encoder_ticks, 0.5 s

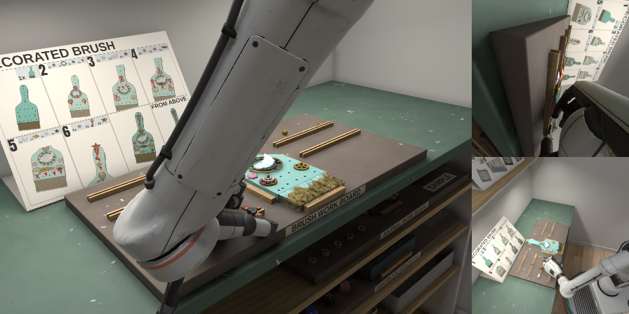R joints -6 11 136 -110 80 53, 453 -219 835, -36 -80 -47, 90 -43 5, 27, tips 23 32 155, 23 100 156, 9 62 105, -14 59 92, -31 57 81. Torso joints 369. Base. Camera 183 320 1205, 44 -80 -41, -89 -46 -4
1984,2178,3598,799,2956,2650,27,23,32,155,23,100,156,9,62,105,-14,59,92,-31,57,81,369,0,0,2048

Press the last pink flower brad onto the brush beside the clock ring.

1973,2166,3591,812,2965,2627,27,23,33,155,23,101,156,9,62,105,-14,57,94,-30,55,85,369,0,0,2048
